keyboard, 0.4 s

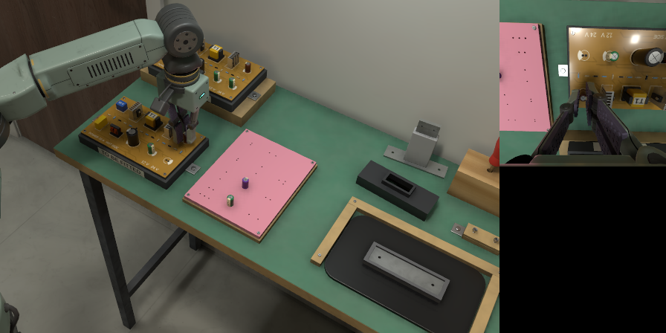R -97 812 804, 0 100 0, -86 0 52, 10. Camera 1728, 3 75 66, 100 -4 0

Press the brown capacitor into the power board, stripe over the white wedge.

> f8 x10
